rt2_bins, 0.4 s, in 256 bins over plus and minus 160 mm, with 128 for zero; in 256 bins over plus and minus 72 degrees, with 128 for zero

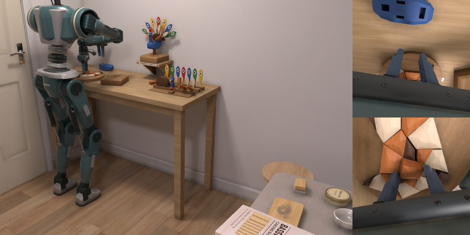R 290 107 56, -1 1 -100, -85 -52 0, 49. L 478 123 141, 0 0 -100, -12 -99 0, 31. Base. Camera -1414 -1844 643, 78 52 -36, 56 -83 0

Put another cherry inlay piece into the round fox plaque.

0 128 128 130 128 128 128 147 128 128 128 128 128 128 183 128 128 128
